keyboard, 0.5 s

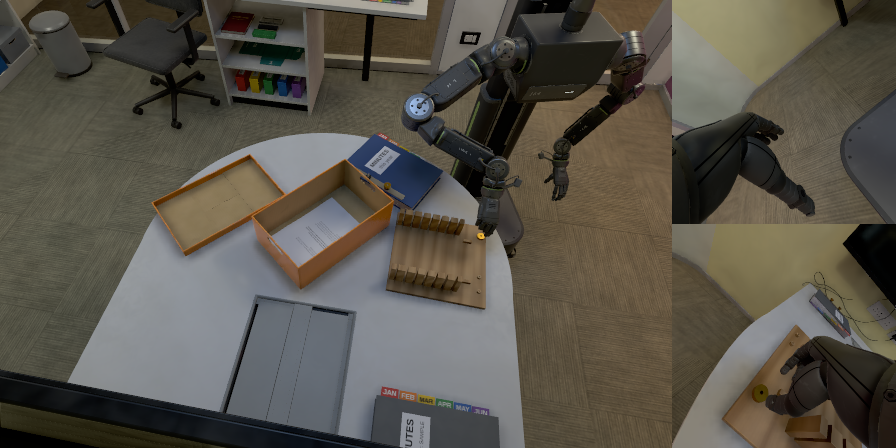R 495 1091 746, 0 100 0, -12 0 -99, 20, tips 12 17 105, 13 62 105, 6 36 63, -8 34 56, -18 33 50. L 971 1412 1174, 0 100 0, -9 0 100, 81, tips 13 10 103, 18 -89 104, 3 -90 105, -11 -90 102, -24 -88 86. Base. Camera 1914, 1 82 57, 100 -1 0

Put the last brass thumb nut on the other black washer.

R> a1 f19 w2
